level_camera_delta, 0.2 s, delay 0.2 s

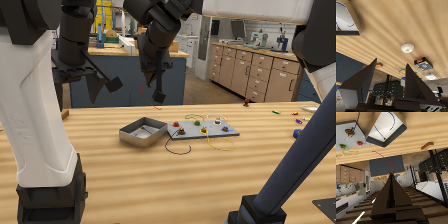R -45 147 618, -28 61 74, -93 0 -36, 2. L -198 181 509, -29 91 31, -69 3 -73, 75. Camera 338, 2 35 94, 100 -6 0

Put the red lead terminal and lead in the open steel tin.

R500530501495499498498 L500500500500500500500
